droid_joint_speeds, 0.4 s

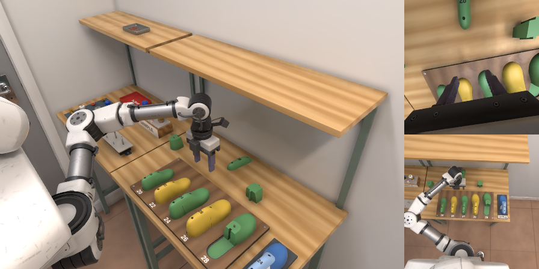R joints -64 104 78 108 -107 -97 -48, 693 63 101, 0 0 -100, 3 -100 0, 60. Torso joints 519. Base. Camera 228 -512 765, 51 63 -59, 75 -66 -6

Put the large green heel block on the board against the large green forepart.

[-0.23, -0.11, 0.07, -0.44, 0.19, -0.06, 0.75, 0.46, 0.000, 0.000, 0.000, 0.000]
